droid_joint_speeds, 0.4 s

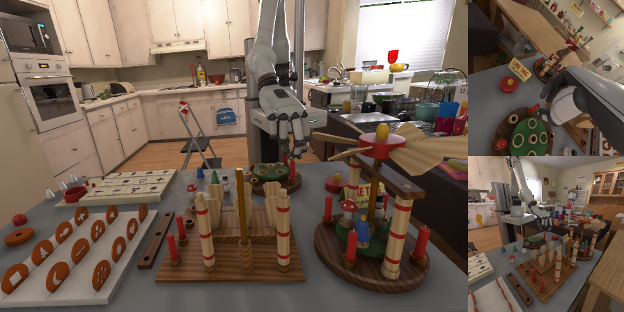R joints 32 13 126 63 28 -106, 555 -188 129, 4 0 -100, 99 9 4, 26, tips 21 44 177, 33 91 178, 9 91 178, -14 58 86, -31 57 78. Torso joints 540. Base. Camera 1154 -481 371, -92 19 -35, 23 97 -8

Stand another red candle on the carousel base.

[0.19, 0.18, -0.49, -0.59, 0.13, 0.64, 0.81, 0.000, 0.000, 0.000, 0.000, 0.000, 0.000, 0.000, 0.000, 0.000, 0.000, -0.003, 0.017, 0.002, -0.004, 0.015, 0.000, 0.000, 0.000, 0.000]
